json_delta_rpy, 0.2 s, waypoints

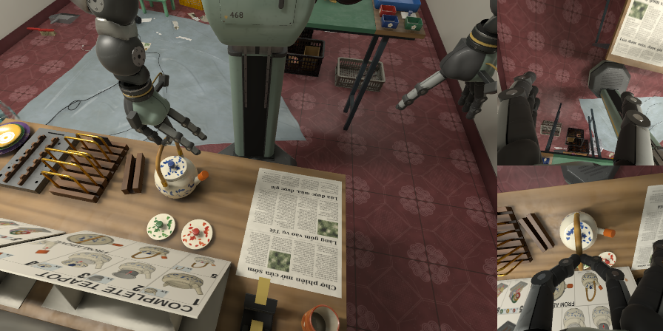R 459 -221 1016, -1 2 -100, 18 98 1, 0, tips 0 -8 145, 23 102 129, 0 6 147, -23 102 129. L 383 426 1091, 0 0 -100, 0 -100 0, 126, tips 0 76 145, 23 -74 147, 0 -74 147, -23 -74 147. Base. Camera 867 15 1506, -57 -3 -82, -5 100 0

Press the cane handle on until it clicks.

{"right": {"position": {"x": -0.6, "y": -0.5, "z": -6.4}, "rotation": {"roll": 0.0, "pitch": -0.1, "yaw": 0.2}, "thumb": {"thumb_x": 0.0, "thumb_y": 2.6, "thumb_z": -1.1}, "index": {"index_x": 0.0, "index_y": -1.5, "index_z": 1.5}, "middle": {"middle_x": 0.0, "middle_y": -7.7, "middle_z": -3.6}, "ring": {"ring_x": 0.0, "ring_y": -2.5, "ring_z": 2.5}}, "left": {"position": {"x": 0.1, "y": 0.7, "z": -0.4}}, "base": {"forward": -0.1, "left": 0.6, "turn_left": 0.1}}
